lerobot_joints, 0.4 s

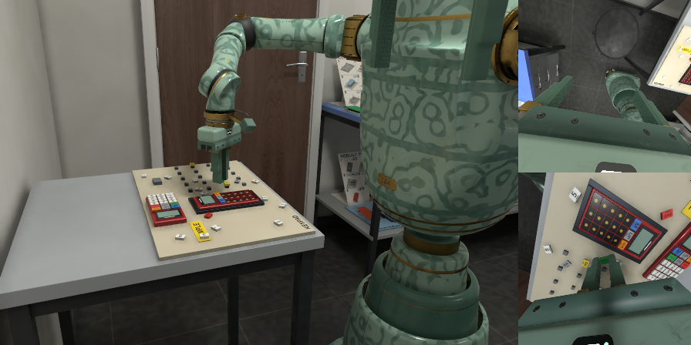R joints 105 44 -115 110 -118 81 -87, 461 -206 53, 1 0 -100, 76 65 1, 16. L joints -4 136 22 104 164 -99 56, 431 345 350, 0 0 -100, 0 -100 0, 110. Torso joints 281. Base. Camera 720 652 372, -36 -87 -33, -93 38 2
{"right_j1.pos": 104.7, "right_j2.pos": 43.9, "right_j3.pos": -114.7, "right_j4.pos": 110.0, "right_j5.pos": -117.6, "right_j6.pos": 81.0, "right_j7.pos": -87.4, "right_grip.pos": 15, "left_j1.pos": -4.0, "left_j2.pos": 136.0, "left_j3.pos": 21.9, "left_j4.pos": 104.1, "left_j5.pos": 164.1, "left_j6.pos": -98.6, "left_j7.pos": 55.9, "left_grip.pos": 100, "t1.pos": 280.7, "forward.pos": 0.0, "left.pos": 0.0, "turn_left.pos": 0.0}

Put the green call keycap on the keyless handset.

{"right_j1.pos": 98.8, "right_j2.pos": 40.3, "right_j3.pos": -106.7, "right_j4.pos": 108.5, "right_j5.pos": -122.7, "right_j6.pos": 88.2, "right_j7.pos": -34.2, "right_grip.pos": 12, "left_j1.pos": -4.0, "left_j2.pos": 136.0, "left_j3.pos": 21.9, "left_j4.pos": 104.1, "left_j5.pos": 164.1, "left_j6.pos": -98.6, "left_j7.pos": 55.9, "left_grip.pos": 100, "t1.pos": 280.7, "forward.pos": 0.0, "left.pos": 0.1, "turn_left.pos": 0.0}
